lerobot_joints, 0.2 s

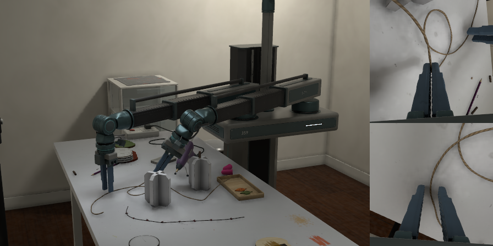R joints 66 185 185 0 -90 -3, 362 -876 764, 0 0 -100, 89 45 1, 23. L joints -63 222 212 25 -66 -142, 393 -701 805, -16 -53 -83, -29 -78 56, 2. Torso joints 515. Camera 2071 -1219 1446, -91 34 -25, 35 93 -1
{"right_j1.pos": 66.2, "right_j2.pos": 185.3, "right_j3.pos": 184.9, "right_j4.pos": 0.3, "right_j5.pos": -90.0, "right_j6.pos": -3.3, "right_grip.pos": 29, "left_j1.pos": -62.8, "left_j2.pos": 221.9, "left_j3.pos": 211.6, "left_j4.pos": 25.2, "left_j5.pos": -66.3, "left_j6.pos": -142.4, "left_grip.pos": 2, "t1.pos": 514.9}

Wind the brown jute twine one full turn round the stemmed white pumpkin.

{"right_j1.pos": 66.2, "right_j2.pos": 185.2, "right_j3.pos": 184.8, "right_j4.pos": 0.3, "right_j5.pos": -90.0, "right_j6.pos": -3.3, "right_grip.pos": 29, "left_j1.pos": -62.8, "left_j2.pos": 221.8, "left_j3.pos": 211.5, "left_j4.pos": 25.2, "left_j5.pos": -66.3, "left_j6.pos": -142.4, "left_grip.pos": 0, "t1.pos": 506.8}
